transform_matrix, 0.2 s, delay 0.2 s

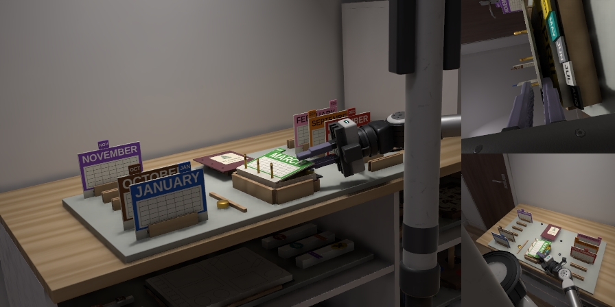R 519 205 80, 4 98 -19, 7 -19 -98, 13. Base. Camera -604 544 418, 95 -16 -26, -18 -98 -8
matrix: 0.997 0.071 0.036 0.519 -0.022 -0.193 0.981 0.205 0.077 -0.979 -0.191 0.080; gripper: 0.013
base: 0.000 0.000 0.000

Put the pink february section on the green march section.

matrix: 0.997 0.071 0.036 0.510 -0.021 -0.193 0.981 0.175 0.077 -0.979 -0.191 0.086
